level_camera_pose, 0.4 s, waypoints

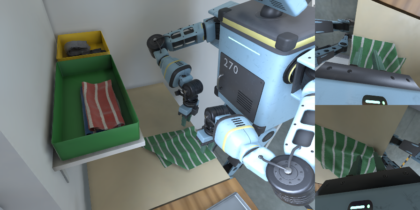R 157 696 688, -3 100 0, 63 2 78, 35. L 229 698 519, 0 100 0, -92 0 -40, 29. Base. Camera 1553, 1 65 76, 100 -1 0
R539674422497600500563502578035 L557675380500600500408500460029 B500500500

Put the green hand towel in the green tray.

R534673421499600500586501550035 L552674378501600500407501462032
